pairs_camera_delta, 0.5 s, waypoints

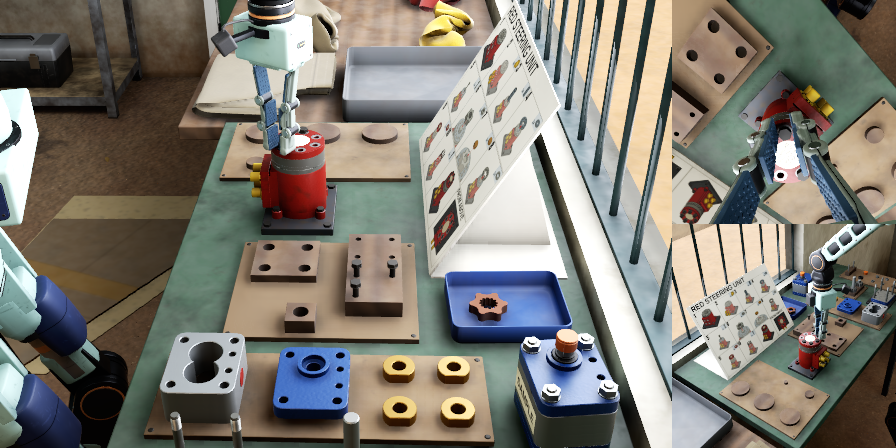R -84 -128 1254, 2 84 54, -83 -29 48, 18. Base. Camera 1527, -2 -85 -53

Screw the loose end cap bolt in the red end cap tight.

position x=+9 y=-1 z=+1 rotation rx=-1.1 ry=-55.0 rz=-35.4 grip=+2 | base forward=+1 left=-1 turn_left=+0.0
